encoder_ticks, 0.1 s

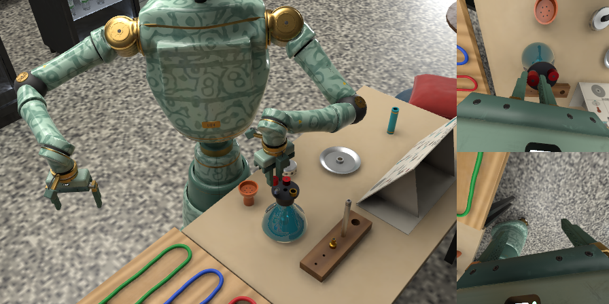R joints 51 68 -59 105 104 -101 64, 415 -390 213, 0 0 -100, 0 -100 0, 110. L joints 45 39 -52 121 113 -140 -27, 372 185 231, -1 1 -100, -57 82 1, 23. Torso joints 388. Base. Camera 1341 94 1213, -75 -3 -67, 1 100 -6
2625,2823,1379,3238,3230,900,2779,110,2557,2496,1455,3427,3328,452,1736,23,388,0,0,2048

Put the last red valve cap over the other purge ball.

2625,2823,1379,3238,3229,900,2779,110,2551,2496,1461,3422,3322,453,1726,20,388,0,0,2048
